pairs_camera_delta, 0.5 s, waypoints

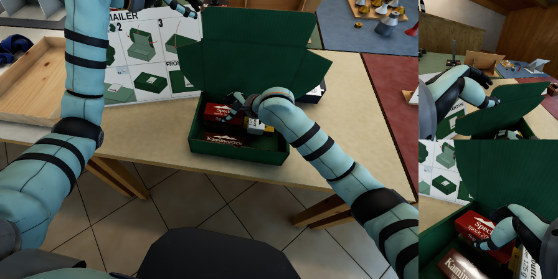R 47 -87 611, -56 42 71, 3 -85 52, 45, tips 14 10 105, 18 68 105, 4 66 105. L -33 -293 428, 87 37 33, -18 85 -49, 30, tips 13 -18 105, 18 -61 105, 4 -61 105. Base. Head 11 50. Camera 557, -3 -53 -85

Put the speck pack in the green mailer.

R: position x=+1 y=+8 z=+22 rotation rx=+1.7 ry=+1.1 rz=-0.2 grip=-15 thumb thumb_x=+2 thumb_y=+26 thumb_z=-5 index index_x=+0 index_y=-15 index_z=-2 middle middle_x=+0 middle_y=-13 middle_z=-4 | L: position x=+0 y=+0 z=+0 thumb thumb_x=-1 thumb_y=+0 thumb_z=+0 index index_x=+0 index_y=+0 index_z=+0 middle middle_x=+0 middle_y=+0 middle_z=+1 | base forward=+0 left=+0 turn_left=+0.0
